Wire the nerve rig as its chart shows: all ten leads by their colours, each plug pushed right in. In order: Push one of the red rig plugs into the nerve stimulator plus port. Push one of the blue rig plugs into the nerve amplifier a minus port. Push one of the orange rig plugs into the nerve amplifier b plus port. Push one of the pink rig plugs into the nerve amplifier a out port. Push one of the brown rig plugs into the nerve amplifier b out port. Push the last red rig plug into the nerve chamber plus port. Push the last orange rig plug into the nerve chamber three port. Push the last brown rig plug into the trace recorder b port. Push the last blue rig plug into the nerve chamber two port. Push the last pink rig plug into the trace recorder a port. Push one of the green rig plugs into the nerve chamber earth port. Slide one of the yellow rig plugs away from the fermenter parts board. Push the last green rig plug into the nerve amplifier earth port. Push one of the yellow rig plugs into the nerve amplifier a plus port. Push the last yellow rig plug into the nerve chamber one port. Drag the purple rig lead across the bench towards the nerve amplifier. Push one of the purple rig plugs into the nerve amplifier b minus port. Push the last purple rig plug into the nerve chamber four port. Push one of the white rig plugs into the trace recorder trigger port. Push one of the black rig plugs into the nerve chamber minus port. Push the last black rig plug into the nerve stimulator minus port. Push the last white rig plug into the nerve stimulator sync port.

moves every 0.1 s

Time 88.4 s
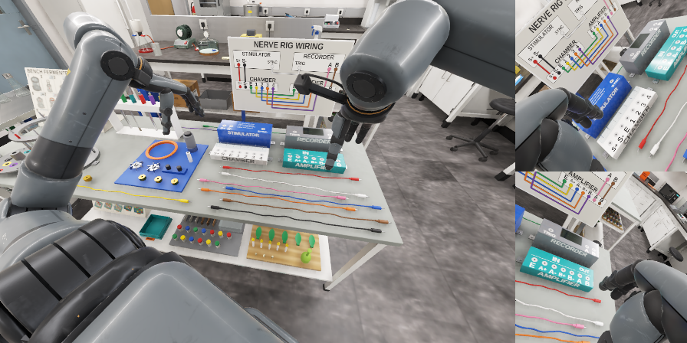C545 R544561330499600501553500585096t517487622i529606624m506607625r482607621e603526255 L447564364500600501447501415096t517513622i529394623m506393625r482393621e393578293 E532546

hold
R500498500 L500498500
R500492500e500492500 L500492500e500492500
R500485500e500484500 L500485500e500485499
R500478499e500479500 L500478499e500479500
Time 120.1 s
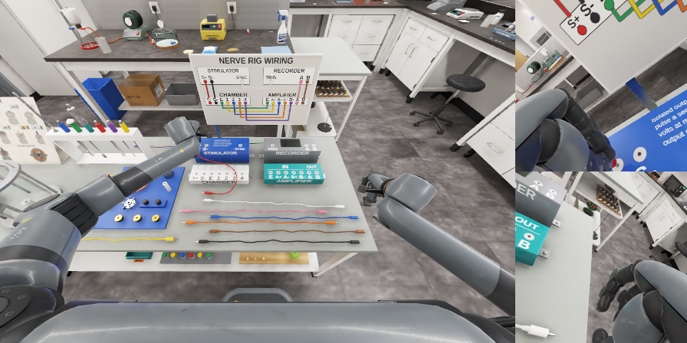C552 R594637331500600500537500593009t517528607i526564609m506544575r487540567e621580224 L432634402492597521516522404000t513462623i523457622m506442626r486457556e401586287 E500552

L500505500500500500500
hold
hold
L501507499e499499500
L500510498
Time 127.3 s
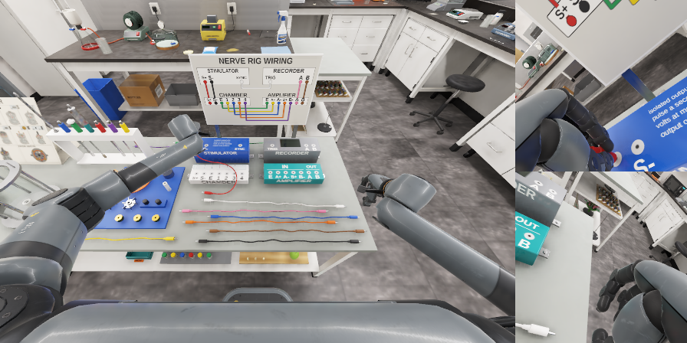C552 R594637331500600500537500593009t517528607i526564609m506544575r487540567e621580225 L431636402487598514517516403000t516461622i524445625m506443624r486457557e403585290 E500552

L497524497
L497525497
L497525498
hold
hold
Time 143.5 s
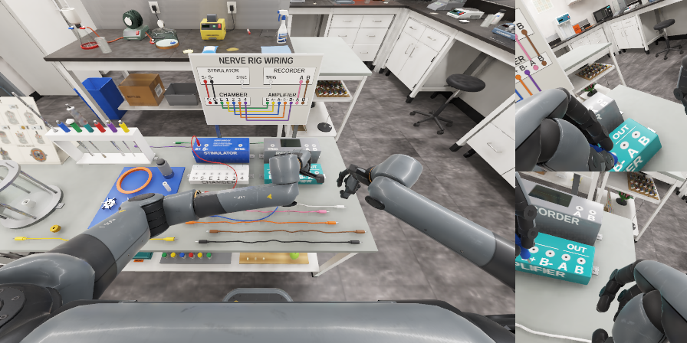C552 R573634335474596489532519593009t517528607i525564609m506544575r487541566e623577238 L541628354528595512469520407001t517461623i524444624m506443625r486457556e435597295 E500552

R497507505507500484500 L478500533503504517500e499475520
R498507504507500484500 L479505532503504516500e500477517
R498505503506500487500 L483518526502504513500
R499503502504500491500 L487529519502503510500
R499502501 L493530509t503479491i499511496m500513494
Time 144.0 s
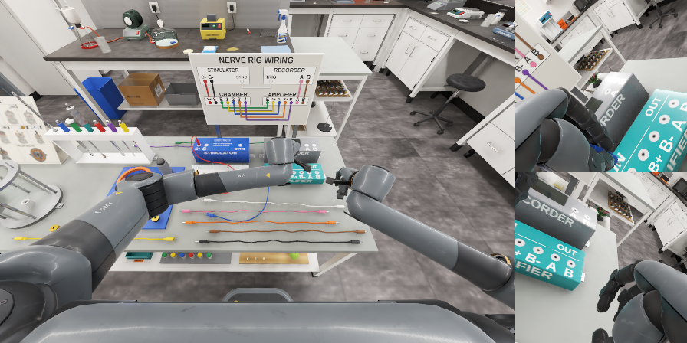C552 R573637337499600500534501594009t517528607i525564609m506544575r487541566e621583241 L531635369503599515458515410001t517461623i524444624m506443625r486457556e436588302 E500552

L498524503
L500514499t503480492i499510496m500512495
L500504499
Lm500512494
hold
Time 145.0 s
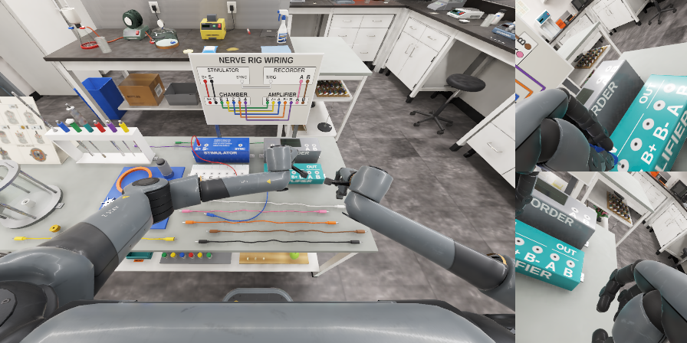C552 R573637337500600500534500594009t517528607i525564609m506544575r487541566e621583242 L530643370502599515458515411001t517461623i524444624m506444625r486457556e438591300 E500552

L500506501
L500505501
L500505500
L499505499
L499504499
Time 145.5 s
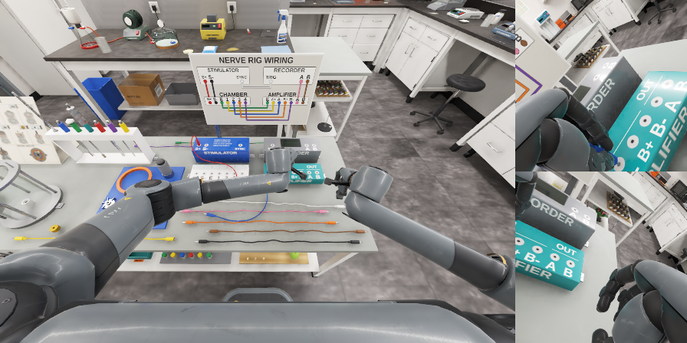C552 R573637337500600500534500594009t517528607i525564609m506544575r487541566e621583242 L531645371502599516458515411001t517461623i524444624m506444625r486457556e439592300 E500552

Lt503477490i499511495m500513493
Lt504474489i499513495m500514493
Lt504472487i499514494m500516492
L499503500
L499505500
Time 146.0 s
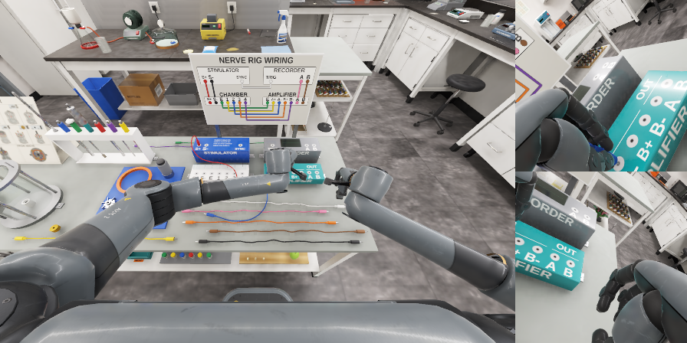C552 R573637337500600500534500594009t517528607i525564609m506544575r487541566e621583242 L530646371502599516458515411000t517461623i524444624m506444625r486457556e439592300 E500552

L498508499
L498510499
L498510499
L497512498
L497514499
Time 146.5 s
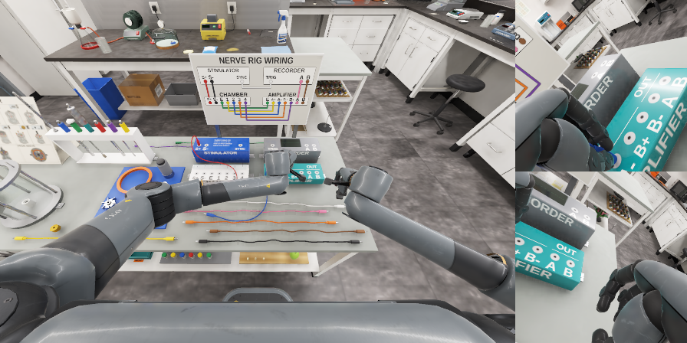C552 R573637338500600500534500594009t517528607i525564609m506544575r487541566e621583242 L530647371503599517458516411000t517460623i524444624m506444625r486457556e439593299 E500552

L497515499
L497516499e501501499
L497514500
L497514500
hold
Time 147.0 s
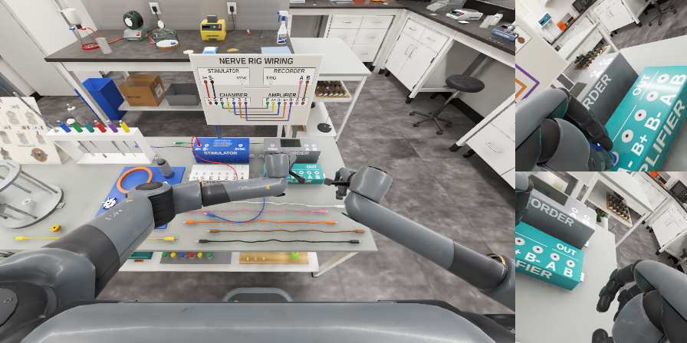C552 R573637338500600500534500594009t517528607i525564609m506544575r487541566e621584243 L530649371503598517457517411000t517460623i524444624m506444625r486457556e439593300 E500552

L498514500
hold
hold
L497508500t504474488m500515492
L497502500t502484493i499507497m500508495r500501503
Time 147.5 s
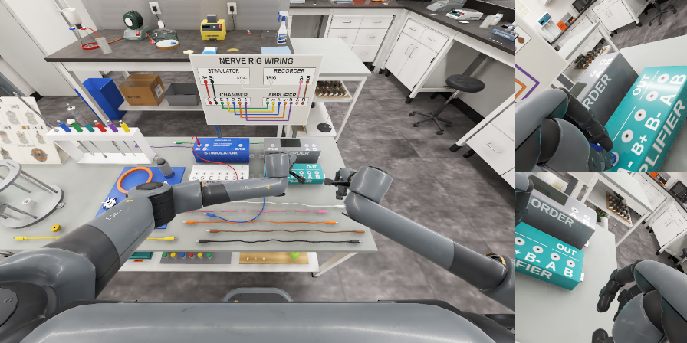C552 R573637338500600500534500594009t517528607i525564609m506544575r487541566e621584243 L530649371503598517457517411000t517459623i524444624m506443625r486457556e439593300 E500552

R500501501 L497501500t501503499i500496499m500496498r500503506
L498500500t500514501i501489500m500489499r501504508
R499502496 L498491500t500517501i501488500m500489500r500502507
R499504492 L500479499i501490501m500491501r500500506
R499507487500499500500e503495491 L500467493501499496500t500505500i500497500m500497500r500499503
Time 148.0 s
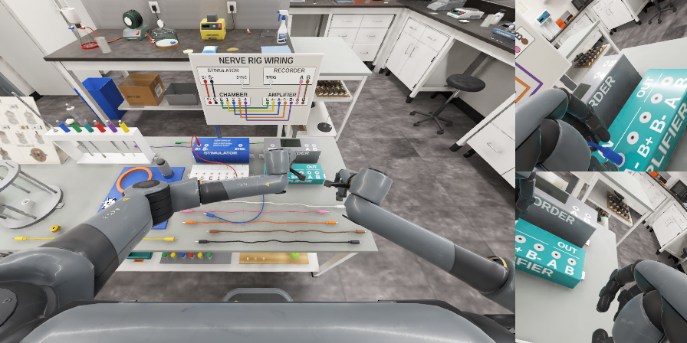C552 R573638336500600500534500594009t517528607i525564609m506544575r487541566e621583240 L530645370502599516458515411027t517475623i526431624m506431624r487461566e438592300 E500552

R499510484 L500461485501497493500
R498514484500498500500 L496466476500495489500m500501500e477504493
R497517486 L495475468499495485500i500501500e474511485
R497518487500498500500 L494481465499494484500e475516479
R498517488 L494483465499493484500e478518476
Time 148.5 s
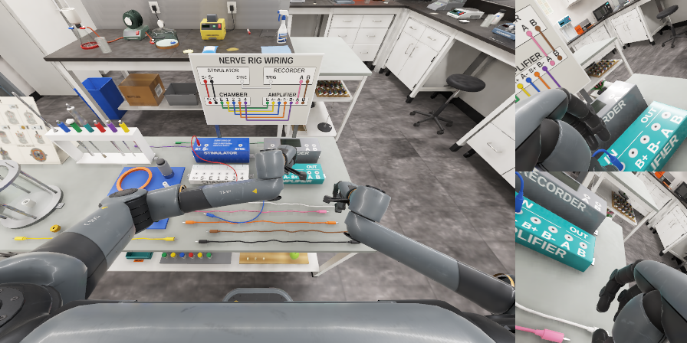C552 R572646328500600500531500595009t517528607i525564609m506544575r487541566e621583235 L529628357522596517470524408027t517475623i526431624m506431624r487460567e426595294 E500552

R499517487 L494484465498493484500
R499517486500499500500 L495484465498494484500
R499516485 L495485465499494484500
R500515485 L495485465499494484500
R500515485 L494484465499493483500e488517467
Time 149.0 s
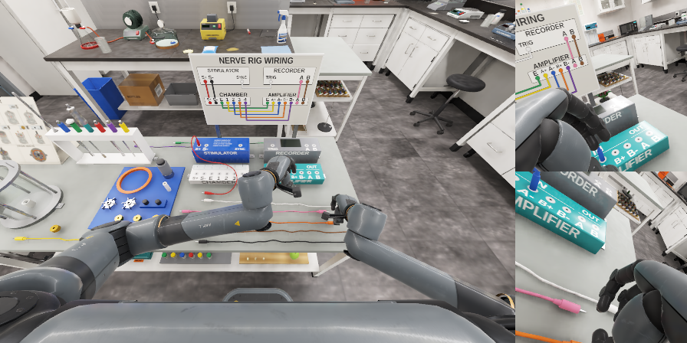C552 R571654321500600500530500595009t517528607i525564609m506544575r487541566e620584228 L526620340545587519487528405027t517475623i526431624m506431624r487460567e417606278 E500552

R500515487 L495485466499494484500
R500514492 L496488472499495487500
R500511497 L497492480499496491500
R500506500 L499496490499498495500
hold
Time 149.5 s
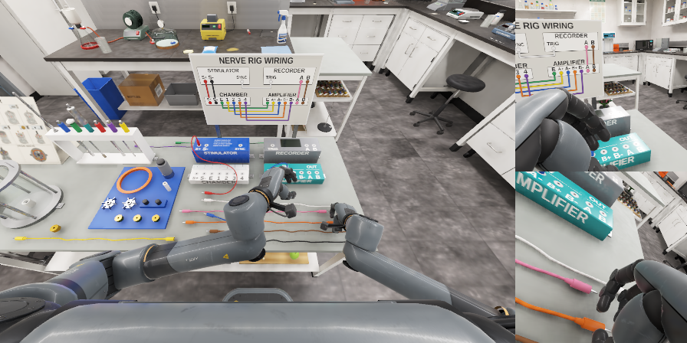C552 R571661317500600500530500595009t517528607i525564609m506544575r487541566e619586226 L525613326562575523502528404027t517475623i526431624m506431624r487460567e413612265 E500552

hold
R500500500
hold
R501502500500501500500
R503504501500502500500
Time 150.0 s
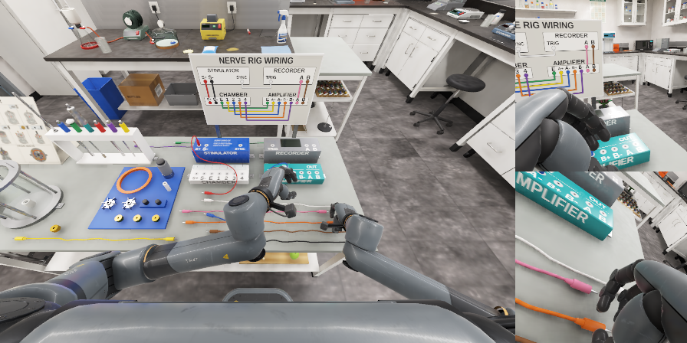C552 R571661317500600500531500595009t517528607i525564609m506544575r487541566e618586226 L525613325562575523502528404027t517475623i526431624m506431624r487460567e413612265 E500552

R504504502500502500500
R504504501500502500500
R503504501500502500500
R502505500
R501505500
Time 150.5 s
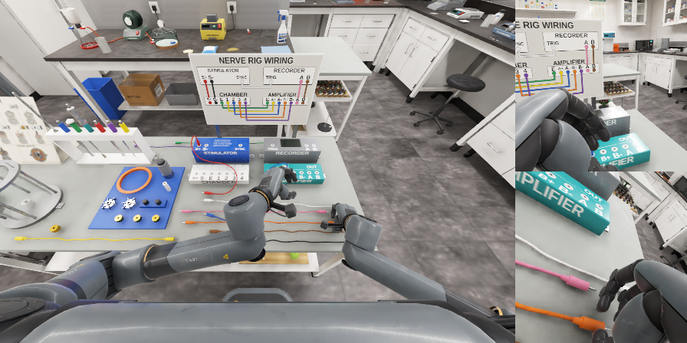C552 R573664318500600500534500594009t517528607i525564609m506544575r487541566e617588225 L525613325562575523502528404027t517475623i526431624m506431624r487460567e413612265 E500552

R500506500e500501502
R500506500
R500506500
R500506500
R500500499
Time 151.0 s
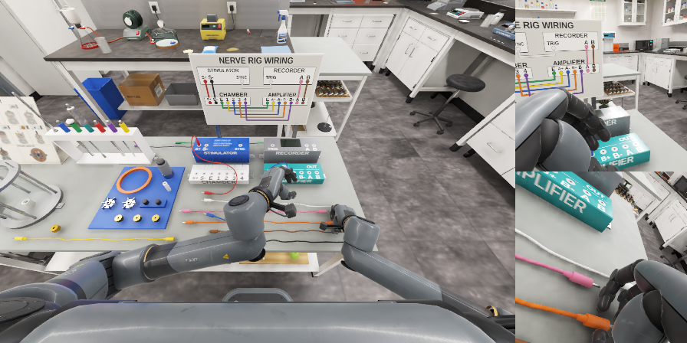C552 R573666318500600500534500594009t517528607i525563608m506544575r487541566e617589226 L525613325562575523502528404027t517475623i526431624m506431624r487460567e413612265 E500552

R500499499i500501501
hold
hold
hold
hold
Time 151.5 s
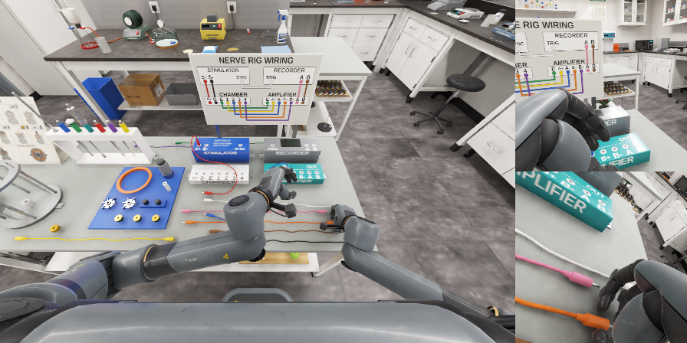C552 R573666318500600500534500594009t517529607i526564609m506544575r487541566e617588226 L525613325562575523502528404027t517475623i526431624m506431624r487460567e413612265 E500552

Rt500503500i499497500
Rt500505500i499495500
Rt500504500
Ri499495500
Rt500502500i499495500
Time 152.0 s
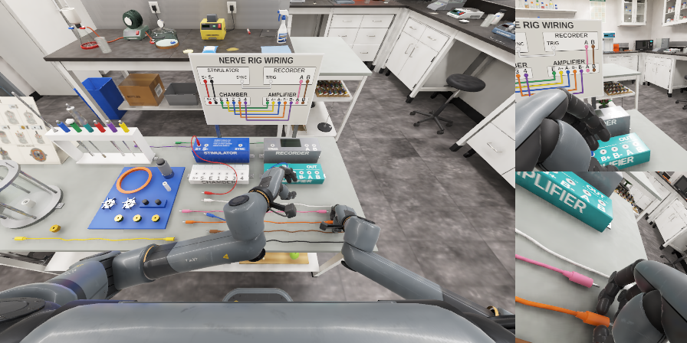C552 R573666318500600500534500594002t517533608i525559609m506544575r487541566e617588226 L525613325562575523502528404027t517475623i526431624m506431624r487460567e413612265 E500552

Ri499495500
R500501500t500499499i500499499
Rt501502498i500498498m500500498r500500499
Rt501504497i500496497m500500497r500500497
Rt501504498m500500497
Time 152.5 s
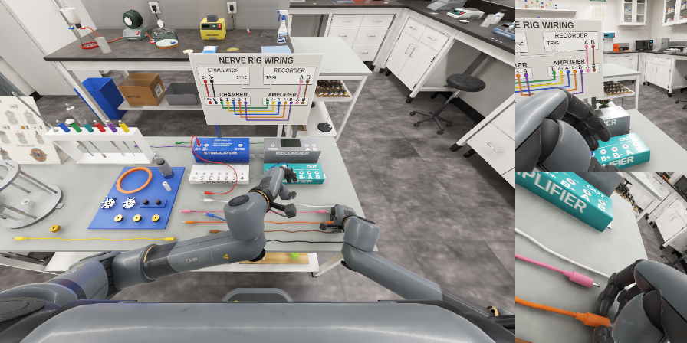C552 R573666318500600500534500594001t517533607i525556608m506544574r487541566e617589226 L525613325562575523502528404027t517475623i526431624m506431624r487460567e413612265 E500552

R500501500t501505499i500495498m500500497r500500497
Rm500500497r500500497
R500501500m500500497
R500502500m500500497r500500497
Rm500500497
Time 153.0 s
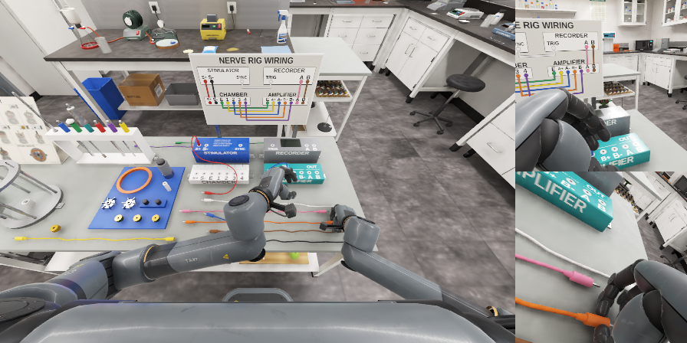C552 R573666318500600500534500594000t517533607i525555608m506544568r487541561e617589226 L525613325562575523502528404027t517475623i526431624m506431624r487460567e413612265 E500552

Rm500500497r500501497
hold
Rm500500497r500501498
hold
R500499500t501506498i499495498m500501499r500501499
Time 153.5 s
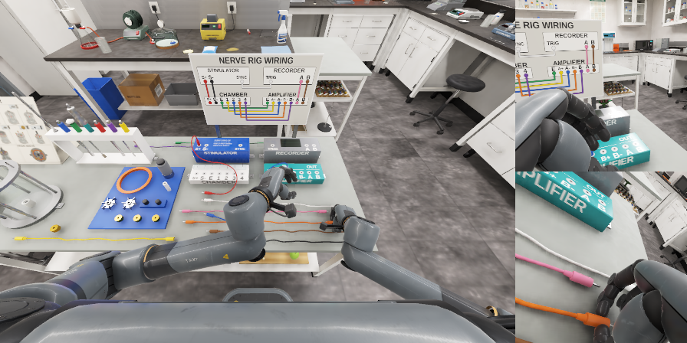C552 R573666318500600500534500594000t517533607i525555608m506544564r487542557e617589226 L525613325562575523502528404027t517475623i526431624m506431624r487460567e413612265 E500552

R500490500t502509496i500492496
R499478503
R496468511499500503500t502510496i499491495
R492464519497499507500
R486469517494499512500m500500499
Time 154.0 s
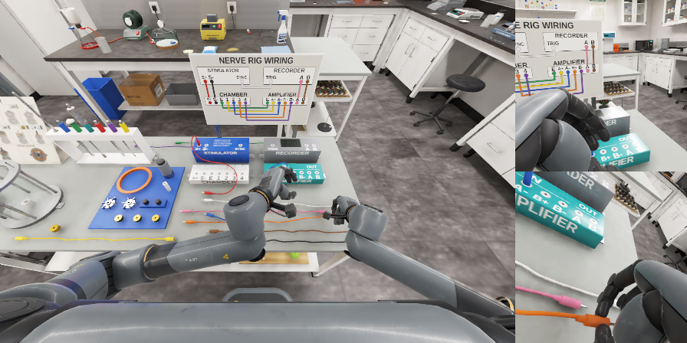C552 R572656321496600499534502594000t516534607i525555608m506545564r486543557e620584229 L525613325562575523502528404027t517475623i526431624m506431624r487460567e413612265 E500552

R482476510493499515500e507487516
R481482502492498515500
R481485497492498516500
R480487495492498516500
R480488496493498516500
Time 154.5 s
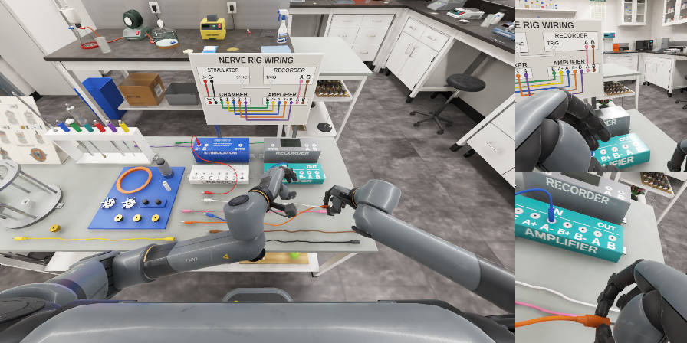C552 R560644323467593483526526593000t516535607i525555609m506545563r486543557e623578234 L525613325562575523502528404027t517475623i526431624m506431624r487460567e413612265 E500552

R480489500493499516500
R481489504492499516500
R481489506492498516500
R480489507492498516500 L501501500
R480489507492499516500 L503504500
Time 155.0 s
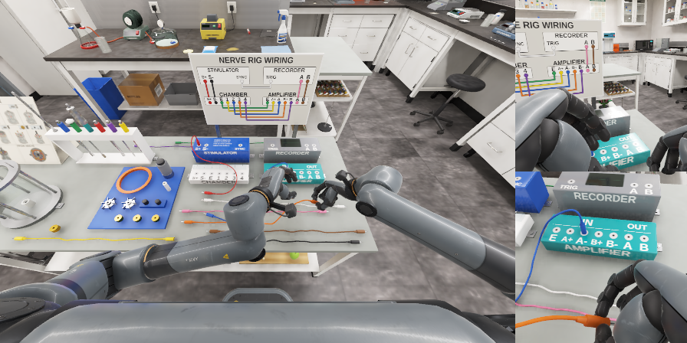C552 R549638323445578471514543589000t516535607i525555609m506545563r486543557e623579239 L525613325562575523502528404027t517475623i526431624m506431624r487460567e414612265 E500552

R481490506493499515500 L507508500
R485492504494499512500 L513514500
R490494503496499509500 L517518500
R495497502 L515516500
L510511499
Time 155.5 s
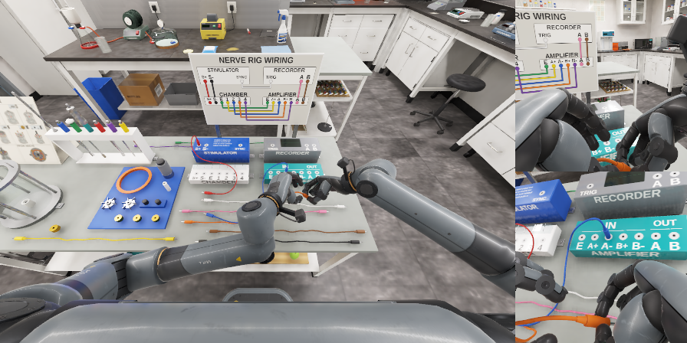C552 R541633326430560463501554584000t516535607i525555609m506545563r486543557e621583243 L531620326562575523502527404027t517475623i526431624m506431624r487460567e419615264 E500552

R499500499500500500500 L505505499
hold
hold
L500500500
L501502500
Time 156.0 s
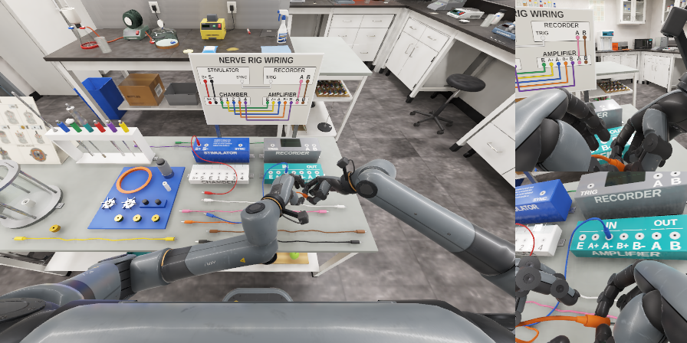C552 R541633326430560463501554584000t516535607i525555609m506545563r486543557e621583243 L533622325562575523502528404027t517475623i526431624m506431624r487460567e420615264 E500552

L505507500e503500501
L509512499e507502500
L511513500e509503500
L510511500501500500500e508503500
L506506500
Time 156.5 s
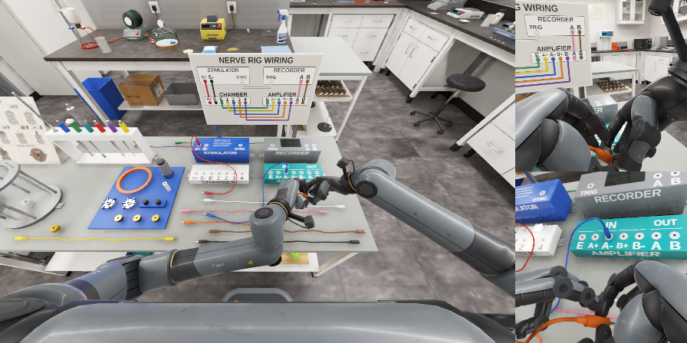C552 R540633326430560463501554584000t516535607i525555609m506545563r486543557e621583243 L537627325562575523502528404027t517475623i526431624m506431624r487460567e423616264 E500552

L501502500
hold
hold
hold
Lt500498500i500502500m500503500
Rt504509496 Lt500496500i500504500m500505500
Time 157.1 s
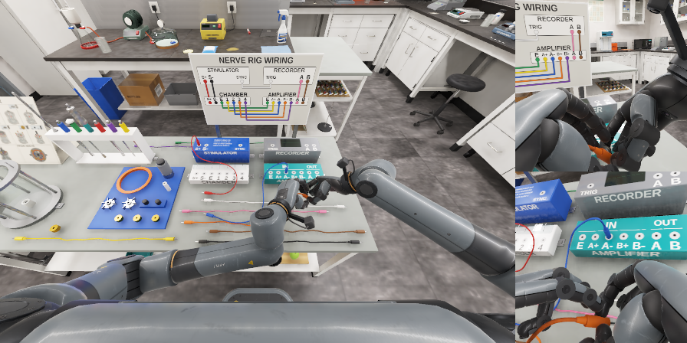C552 R541633326430560463501554584000t516535607i525555609m506545563r486543557e621583243 L537628326562575524502528404025t517474623i525432624m506433624r487460567e424616264 E500552

hold
R500500500 Lt500497500i500504500m500505500
L500500500t500497500i500504500m500505500
Lt500497500i500504500m500505500
Lt500496500i500504500m500505500
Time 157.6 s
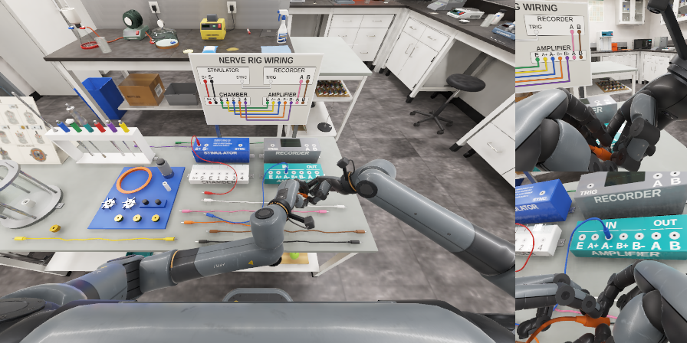C552 R541633326430560463501554584000t516535607i525555609m506545563r486543557e621583243 L537628326562575524502528404015t517471623i525438624m506440625r487460567e424616264 E500552

Lt500496500i500504500m500505500
Lt500495500i500504500m500500499
Lt501500500i500504500m500499499
Lt500501500i500505500
Lt500497500i500501500m500501500
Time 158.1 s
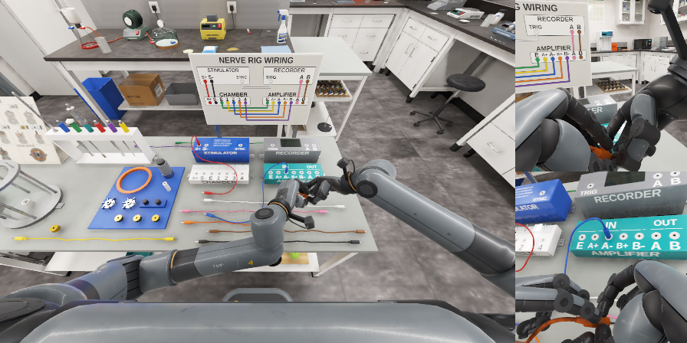C552 R541633326430560462501554584000t516535607i525555609m506545563r486543557e621583243 L537628326562575524502528404011t516470624i524444625m506441624r487460567e424616264 E500552

Lt501489497i500503498m500505498r500500498
Lt502478493i499508496m500509496r500500497
Lt504470487i499513494m500514493r500500497
Lt504477491i499510496m500511495r500500497
Lr500500497
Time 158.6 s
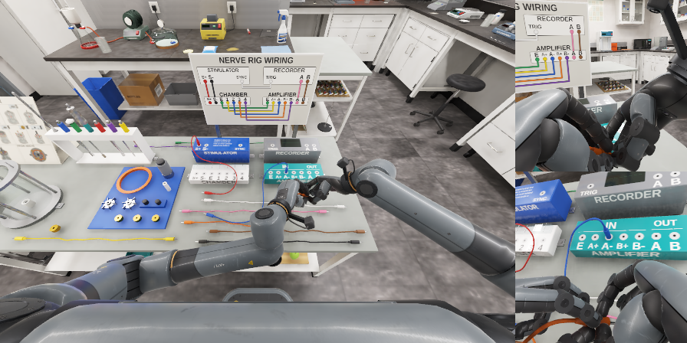C552 R541633326430560462501554584000t516535606i525555609m506545563r486543557e621583244 L537628325562575523502528404001t516462622i524446623m506443624r487460563e424616264 E500552

Lm500511495r500500497
Lt504478491i499510496m500512495r500500497
Lr500500497
hold
Lt504477490i499511496m500512494r500499498
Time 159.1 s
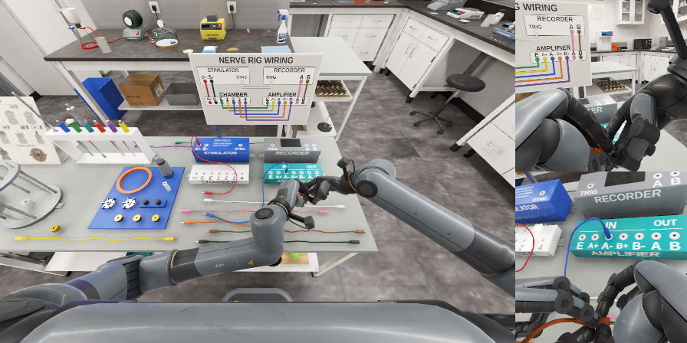C552 R541633326430560462501554584000t516535606i525555609m506545563r486543557e621583244 L537628326562575523502528404001t516462623i524446623m506443624r487460559e424616264 E500552

Rt504508497
Rt502504499i500495498
Rt500499500i500499500 Lm500513494r500499499
Ri500501500 Lt504479492i499509496m500511495
Rt500498500i500502500 Lt504476490i499510496m500513494r500499499
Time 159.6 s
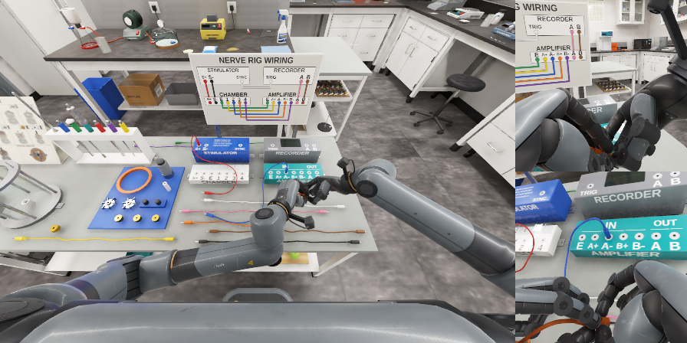C552 R541633326430560462501554584000t516534606i525557609m506545563r486543557e621583244 L537628325562575523502528404001t516462623i524447624m506443624r487458557e424616264 E500552

Rt500497500i500502499 Lt504473488i499512495m500514493r500499499
R500500500t500496500i500503499 Lt503480493i499508497m500511495
Rt501493501i501507499m500499505r500499504
Rt502492502m500500506r500499505
Rt502493502m500500506r500499505 Li499509496
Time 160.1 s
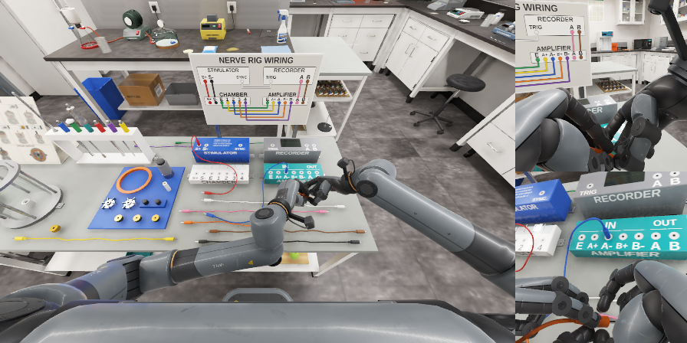C552 R541633326430560462501554584009t516528606i525563608m506544567r487542560e621583244 L537628326562575524502528404001t515462623i524447624m506443625r486457556e424616264 E500552

Rt502495502i500501501m500500506r500499505 Lt504479491i499510496m500512494
Rm500499505r500499505 Lt504476489i499511495m500514493
R499499499m500499504 Lt505473488i499513495m500515493
R504495502t502498501 Lt505472487i499513494m500516492
R511489506
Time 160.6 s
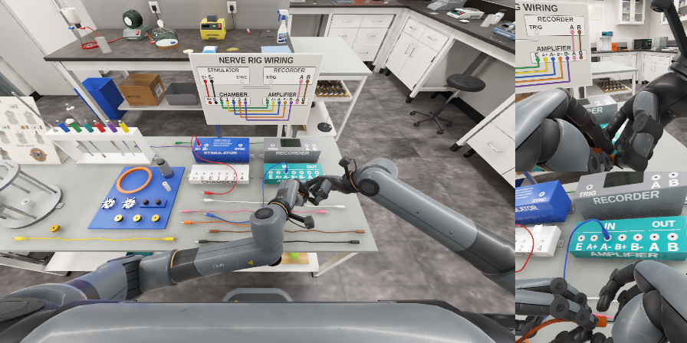C552 R542632326429560462501554584014t518524608i526564609m506544574r487541566e621582244 L537628326562575524502528404000t515461623i524449623m506443625r486457556e424616264 E500552

R516485509 Lt504476490i499510496m500515493
R518485510t499503500 Lt504481492i499507497m500512494
R514489508t499505500
Lt504480492m500513494
R501498501t500502499
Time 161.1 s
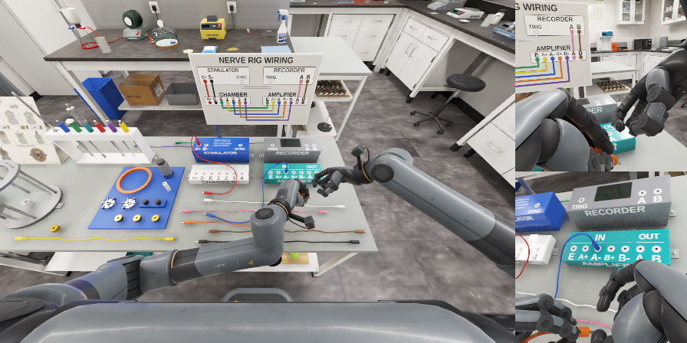C552 R549626330429560462501554584010t518528608i526564609m506544574r487541566e622578244 L537628326562575524502528404000t516462623i524449624m506443625r486457556e424616264 E500552

hold
hold
R503500500501500498500
R508501501502501495500
R514501502504501491500 L500500504500500502500
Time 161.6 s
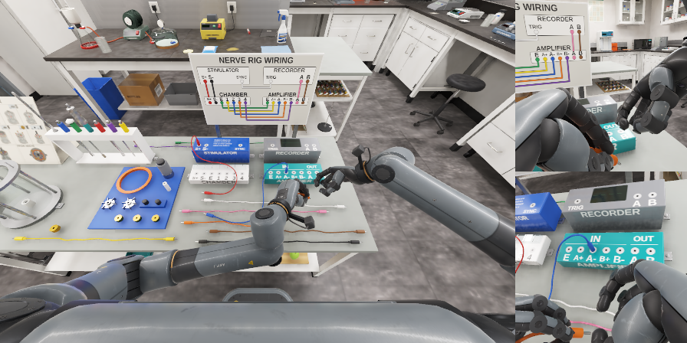C552 R551626330432565464505552585009t518528607i526564609m506544574r487541566e623577244 L537628326562575524502528404000t516462623i524449624m506442625r486457556e424616264 E500552

R520500503506501487500 L501499511500502506500
R523500504507502484500 L502499520500504510500
R524501504508502484500 L502499529500506514500
R524502504508502484500 L502499534501507517500e508478540
R524502504507502484500 L503498534501507517500e510475540
